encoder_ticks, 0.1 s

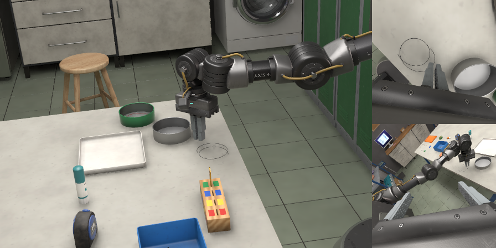R joints 108 42 -48 135 -65 15 -24, 385 -68 431, 27 81 -52, 83 -47 -31, 110. L joints 69 -4 5 28 -41 -100 -88, 723 173 36, -1 0 -100, 76 -65 -1, 6. Torso joints 704. Camera 820 1688 811, -4 -90 -44, -99 8 -7
3278,2530,1503,3584,1314,2223,1777,110,2835,1998,2104,2365,1584,914,1051,6,704

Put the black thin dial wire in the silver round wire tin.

3278,2530,1503,3584,1314,2223,1777,110,2837,2002,2089,2349,1608,934,1048,8,704
